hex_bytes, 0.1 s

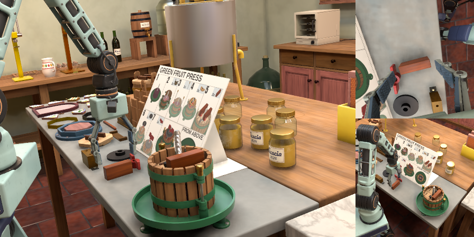R -227 423 1180, 0 100 0, -85 0 -53, 102. Base. Camera 493, -3 27 96, 100 9 0

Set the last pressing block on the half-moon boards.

7FF80082E800800800430800800800
